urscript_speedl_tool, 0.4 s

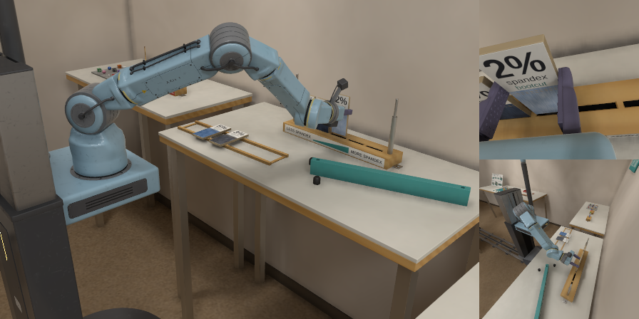R 333 490 1432, 72 21 66, 67 0 -74, 54. Base. Camera 616, 0 41 91, 100 0 0

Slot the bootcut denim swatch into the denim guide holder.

speedl(in_tool([-0.020, -0.005, 0.005, -0.02, 0.00, 0.00]), a=5)
rq_move(94)
set_base([0.000, 0.000, 0.000])
